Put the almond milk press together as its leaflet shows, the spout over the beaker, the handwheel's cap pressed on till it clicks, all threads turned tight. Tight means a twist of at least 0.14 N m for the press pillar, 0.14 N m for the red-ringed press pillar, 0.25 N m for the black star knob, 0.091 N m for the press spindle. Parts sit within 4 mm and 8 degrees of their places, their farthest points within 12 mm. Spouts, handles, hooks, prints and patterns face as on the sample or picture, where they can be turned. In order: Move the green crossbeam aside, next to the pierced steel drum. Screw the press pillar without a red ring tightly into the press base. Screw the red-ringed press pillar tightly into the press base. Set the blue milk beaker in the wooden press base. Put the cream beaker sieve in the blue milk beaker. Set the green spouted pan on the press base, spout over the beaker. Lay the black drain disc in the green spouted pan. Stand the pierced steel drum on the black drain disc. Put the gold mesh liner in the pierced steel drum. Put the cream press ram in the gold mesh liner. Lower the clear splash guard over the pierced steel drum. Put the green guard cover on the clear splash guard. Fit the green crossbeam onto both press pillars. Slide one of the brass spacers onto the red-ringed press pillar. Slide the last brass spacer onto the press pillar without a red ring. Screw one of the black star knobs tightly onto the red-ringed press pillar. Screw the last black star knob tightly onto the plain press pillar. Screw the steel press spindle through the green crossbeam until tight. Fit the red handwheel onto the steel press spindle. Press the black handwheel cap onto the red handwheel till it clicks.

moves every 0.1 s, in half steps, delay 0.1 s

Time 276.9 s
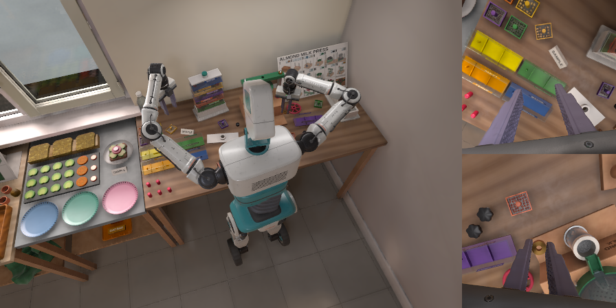C557 R565804521500600500406500533022e632745488 L408772503500600500557500582053e406727431

R417434516500536500500
R420434522501538501500e424444529
R421434529501538501500e423446522
R424434535501538501500e417452519
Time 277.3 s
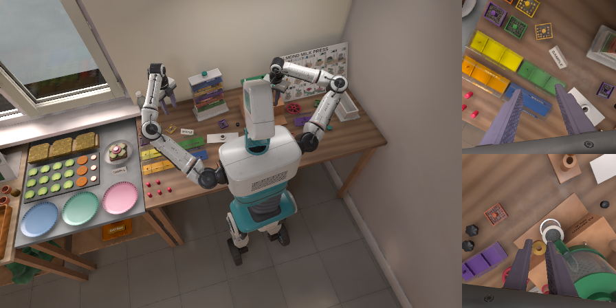C557 R547789525501600500418501558022e615733497 L408772503500600500557500582053e406726431

R426434541501536501500e413458515
R430434545501536501500
R433434551501536501500
R435436554500536500500
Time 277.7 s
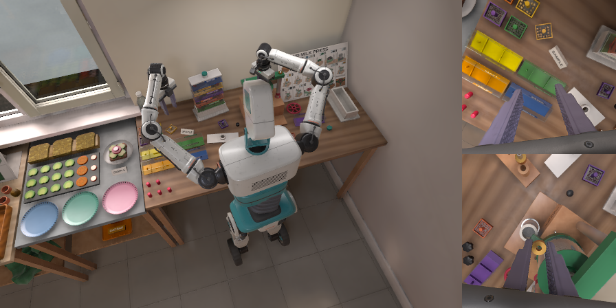C557 R530774534500600500438500578022e596723501 L408772503500600500557500582053e406727431

R441444554500534500500
R445452553503532500500
R451466547503530500500
R454488545503528500500
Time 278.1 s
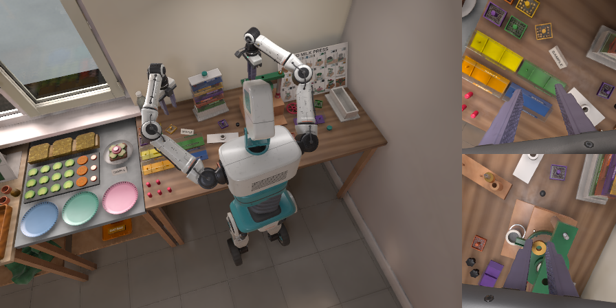C557 R517762545500600499460501592022e572720501 L408772503500600500557500582053e406727431

R463508537503522500500
R482522519
R498524507
R504514502
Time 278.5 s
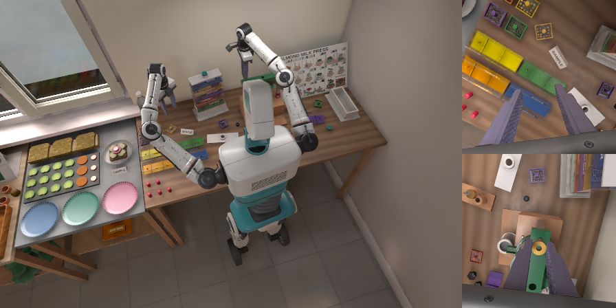C557 R509762552500600500475500597022e555723500 L408772503500600500557500582053e406727431

hold
R497500500500502500500
hold
hold
